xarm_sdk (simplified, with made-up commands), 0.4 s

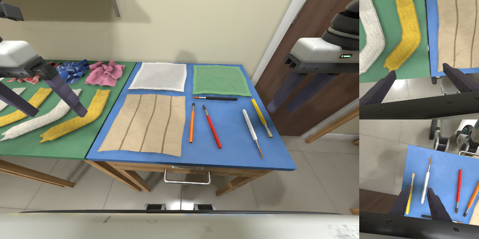R 390 -290 928, 0 0 -100, 0 100 0, 45. L 370 340 928, 0 0 -100, 0 -100 0, 128. Base. Head 0 52. Camera 145 0 1178, 62 0 -78, 0 -100 0
right.set_servo_cartesian([390.0, -289.6, 927.5, -179.7, -0.2, 179.9])
right.set_gripper_position(296)
left.set_servo_cartesian([370.2, 339.8, 928.4, -180.0, 0.0, 0.1])
left.set_gripper_position(850)
base.move(0.0, 0.0, 0.0)
head.move(0.2, 51.6)

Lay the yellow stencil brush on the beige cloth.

right.set_servo_cartesian([400.5, -294.1, 924.0, -179.7, -0.2, 179.6])
